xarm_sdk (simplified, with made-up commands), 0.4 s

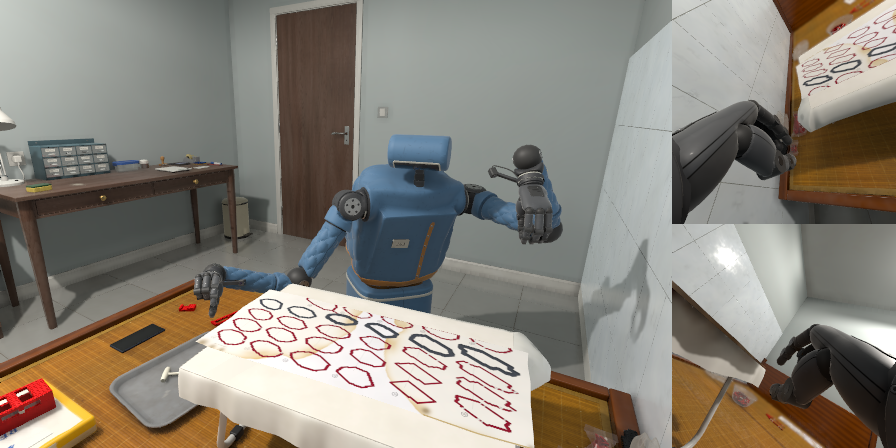R 527 -716 256, 90 -5 -44, 44 -2 90, 17, tips 17 23 123, 26 69 125, 6 44 75, -13 41 66. L 670 90 434, 0 0 -100, -94 34 0, 15, tips 17 -31 123, 25 -62 124, 6 -63 124, -14 -63 121. Camera 1436 -623 732, -93 24 -28, 25 97 1
right.set_servo_cartesian([527.0, -716.5, 256.3, 116.1, 0.2, 87.0])
right.set_gripper_position(153)
right.move_thumb(16.9, 22.8, 123.3)
right.move_index(25.6, 69.4, 124.9)
right.move_middle(5.6, 43.9, 74.6)
right.move_ring(-13.1, 40.6, 66.5)
left.set_servo_cartesian([669.9, 90.1, 434.1, 180.0, 0.1, -109.7])
left.set_gripper_position(135)
left.move_thumb(17.0, -30.9, 123.3)
left.move_index(24.9, -62.3, 124.3)
left.move_middle(5.6, -62.9, 124.4)
left.move_ring(-14.0, -63.0, 121.2)

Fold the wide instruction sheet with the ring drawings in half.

right.set_servo_cartesian([555.3, -682.7, 258.8, 112.6, -1.8, 91.6])
right.set_gripper_position(158)
right.move_thumb(16.9, 22.2, 123.1)
right.move_index(25.3, 69.9, 124.9)
right.move_middle(5.6, 43.9, 74.8)
right.move_ring(-13.2, 40.7, 66.6)
left.set_servo_cartesian([669.9, 90.3, 434.1, 180.0, 0.1, -109.7])
left.set_gripper_position(137)
left.move_thumb(17.0, -30.5, 123.4)
left.move_index(24.8, -62.5, 124.4)
left.move_middle(5.6, -63.6, 124.6)
left.move_ring(-14.3, -63.5, 121.2)
